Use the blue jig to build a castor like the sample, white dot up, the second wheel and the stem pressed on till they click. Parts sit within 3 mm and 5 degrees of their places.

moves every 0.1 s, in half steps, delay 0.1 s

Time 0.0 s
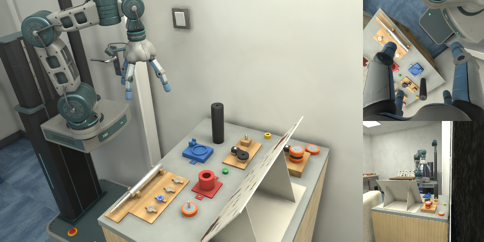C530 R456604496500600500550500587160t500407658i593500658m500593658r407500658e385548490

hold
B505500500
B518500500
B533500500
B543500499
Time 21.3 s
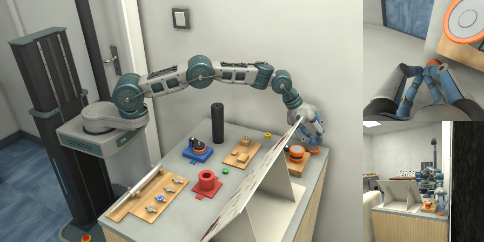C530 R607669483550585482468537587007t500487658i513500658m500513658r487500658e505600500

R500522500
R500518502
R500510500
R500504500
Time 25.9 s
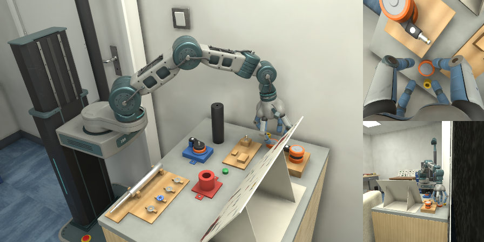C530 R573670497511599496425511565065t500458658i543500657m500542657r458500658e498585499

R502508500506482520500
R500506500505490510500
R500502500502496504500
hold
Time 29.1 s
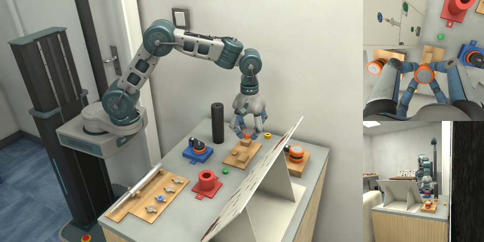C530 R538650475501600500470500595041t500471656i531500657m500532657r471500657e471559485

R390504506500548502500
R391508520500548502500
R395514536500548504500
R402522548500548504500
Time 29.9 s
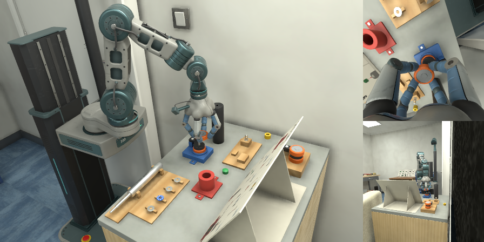C530 R500658489500600500534500594041t500471656i531500657m500532657r471500657e443548490

R491518509500510502500
hold
hold
hold
hold
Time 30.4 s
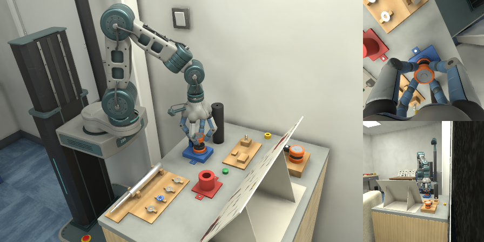C530 R499660490499600500538500593041t500471656i531500657m500532657r471500657e444548490

R500508500
R500516500
R500520500
R500520500
R500520500i456501471m501454469r544501471
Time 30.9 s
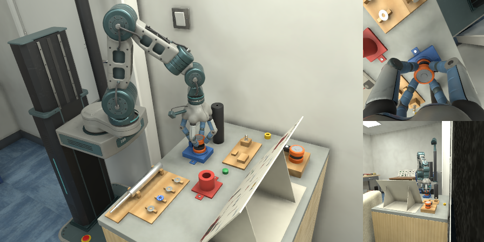C530 R499664490499600500538500593041t500471656i531500657m500532657r471500657e448549490

R500520500i456501471r544501471
R500520500i456501471r544501471
R500520500i456501471m501455470r544501471
R500522498500500500500
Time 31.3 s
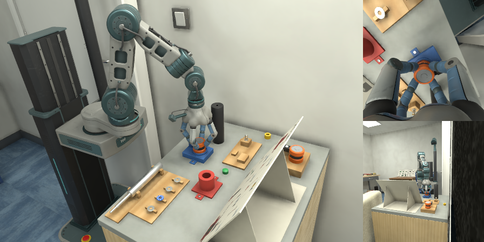C530 R499666490500600500538500593041t500471656i531500656m500531657r471500657e450549490

hold
hold
R500508500
R500498500t500523489i465500481m500464481r535500480
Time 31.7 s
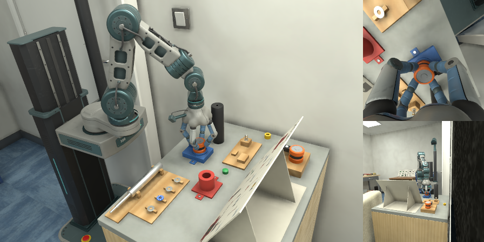C530 R499666490500600500538500593041t500471656i531500656m500531657r471500657e449549490

R500494500t500508497i487500495m500487495r513500495
Rt500499500i501500500m500501500r499500500
R500496500t500497500i503500500m500503500r497500500
R500496498t500496500i504500500m500504500r496500500
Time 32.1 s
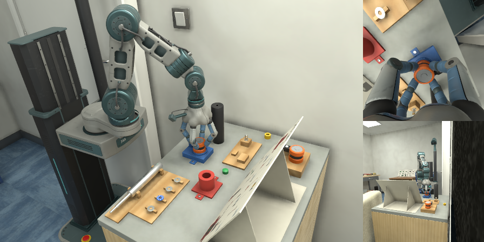C530 R499666490500600500538500593045t500469657i533500657m500534657r469500657e449549490

R500484498t500491500i508500500m500508500r491500500
R500472496502498500500
R507454493508492497500t500495501i504500500m500503500r495500500
R517444488516486494500t500505501i494500500m500493500r506500500
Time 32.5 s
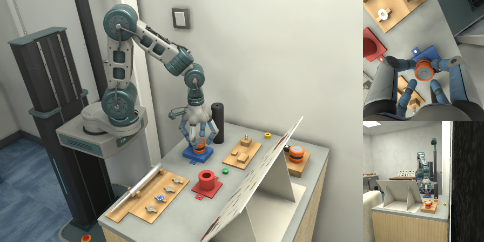C530 R499661490500600501536499593061t500461657i540500657m500541657r461500657e444548489

R536448480525478490500t500511500i489500500m500488500r511500500
R558460474533472485500t500511500i489500500m500489500r511500500
R576476473538466480500t500504498i494500498m500494498r506500498
R582488478540464476500t500514494i480500491m500479491r521500491
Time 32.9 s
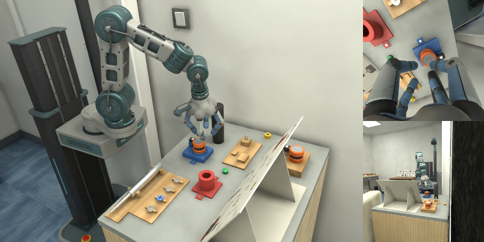C530 R509651486507598521519478596040t500471657i530500657m500530657r470500657e447550480

R583498488540466472500t500504499i495500498m500494498r505500498
R580504498539468468500t500511496i483500493m500482492r517500492
R577510511537472466500t500493504i508500505m500509505r491500505
R574516521535474467500
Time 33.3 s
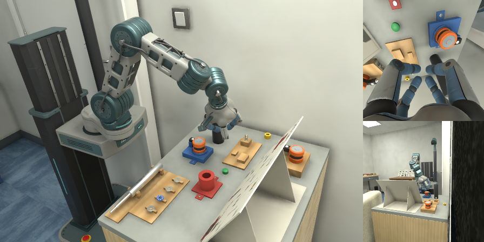C530 R527650485516586549488452587015t500481653i516500651m500515651r485500651e462560466

R569522532535474465500
R564530538533476465500
R554538541531480465500
R544542542527484467500
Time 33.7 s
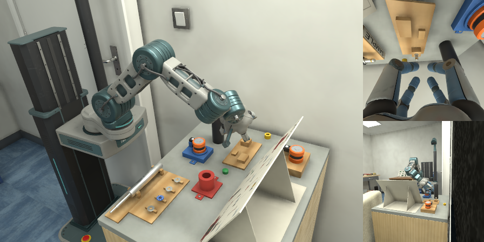C530 R541655492523567571460440569036t500472658i527500657m500527657r473500657e476577457

R527538532520490476500
R512528517513496485500
R505514508
hold
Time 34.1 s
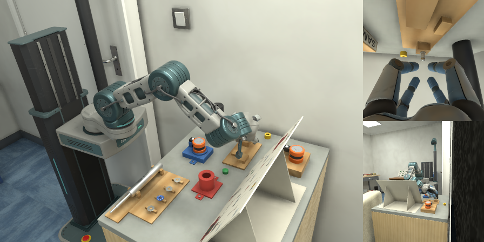C530 R546661498527554580446440559037t500472658i528500657m500528658r473500657e481587455

R500502502
hold
hold
hold
